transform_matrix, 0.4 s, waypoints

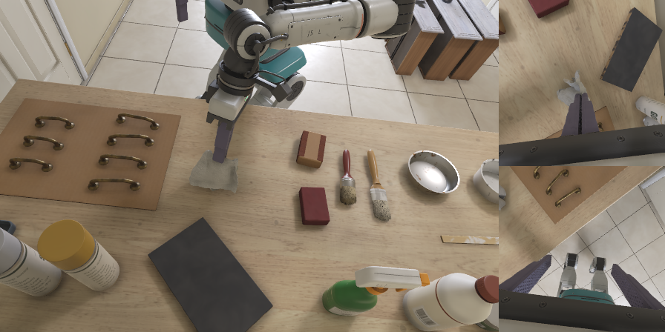R 366 70 250, 0 0 -100, 0 -100 0, 128. L 492 447 132, 25 6 -97, 83 50 25, 2. Camera 728 748 666, -41 -37 -83, -75 65 8
right matrix: 1.000 0.000 0.001 0.366 0.000 -1.000 0.001 0.070 0.001 -0.001 -1.000 0.250; gripper: 0.128
left matrix: -0.500 0.829 0.251 0.492 0.863 0.501 0.065 0.447 -0.072 0.249 -0.966 0.132; gripper: 0.002

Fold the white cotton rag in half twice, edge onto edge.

right matrix: 1.000 0.000 0.000 0.366 0.000 -1.000 0.001 0.070 0.000 -0.001 -1.000 0.250
left matrix: -0.305 0.834 0.460 0.573 0.949 0.307 0.073 0.495 -0.080 0.459 -0.885 0.132; gripper: 0.003
